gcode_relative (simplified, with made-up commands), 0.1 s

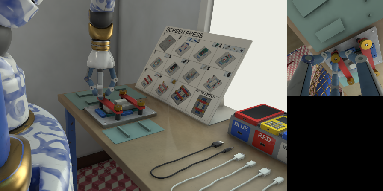R 364 -270 58, 0 -1 -100, -69 -72 0, 27, tips 0 -21 146, 20 11 147, -19 11 147. Base. Camera -441 -117 359, 88 -33 -35, -33 -94 6

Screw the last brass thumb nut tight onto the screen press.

G91 G1 X-0.4 Y-0.4 Z0.0 A0.0 B0.0 C12.1 S29.3
M100 (thumb) 0.0 -1.0 0.0
